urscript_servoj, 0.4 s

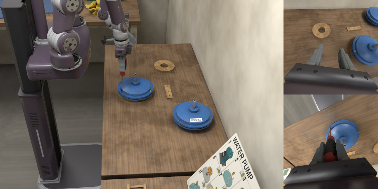R joints -34 12 36 115 -13 16 59, 305 -39 198, 4 -5 -100, 20 98 -4, 33. L joints 37 23 49 122 133 55 -15, 367 250 170, 68 -25 -69, -34 -94 0, 48. Torso joints 812. Base. Camera 261 -1403 1080, 8 79 -61, 100 -9 2
servoj([-0.5971, 0.2034, 0.6367, 2.0146, -0.2353, 0.2837, 1.0258]) # right
rq_move(166) # right
servoj([0.6382, 0.4069, 0.8550, 2.1221, 2.3156, 0.9565, -0.2543]) # left
rq_move(124) # left
set_torso([0.812])
set_base([0.000, 0.000, 0.0000])

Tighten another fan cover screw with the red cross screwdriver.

servoj([-0.6016, 0.2710, 0.5170, 2.1265, -0.1407, 0.1779, -0.0002]) # right
rq_move(251) # right
